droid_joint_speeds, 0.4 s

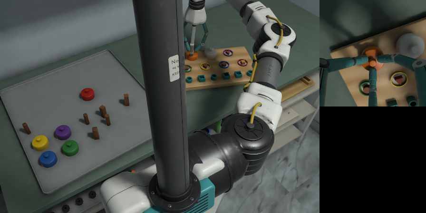R joints 101 58 -83 57 -94 97 -21, 661 -489 58, 0 0 -100, -94 -34 0, 20, tips 0 -17 199, 14 8 200, -13 8 200. Torso joints 217. Base. Camera -164 134 836, 59 -33 -74, -49 -87 0

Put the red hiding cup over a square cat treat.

[0.04, -0.01, 0.01, -0.01, -0.01, 0.05, 0.00, 0.88, 0.000, -0.002, 0.000, 0.002, 0.001, 0.000, -0.002, 0.001, 0.000, 0.000, 0.000, 0.000, 0.000]
